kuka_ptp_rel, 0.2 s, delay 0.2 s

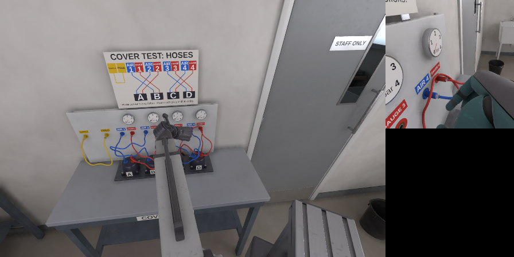R joints 51 94 65 135 63 -61, 385 -606 1096, 40 -54 -74, -82 -58 -1, 10, tips 15 27 122, 15 68 122, 7 36 87, -9 31 78, -19 32 70. Torso joints 699. Base. Head -64 35. Camera -9 90 1696, 35 -74 -58, -90 -43 0

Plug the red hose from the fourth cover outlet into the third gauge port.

PTP_REL {A1 0.48, A2 -1.42, A3 7.5, A4 1.55, A5 -1.20, A6 -1.48}
GRIP(10.0)
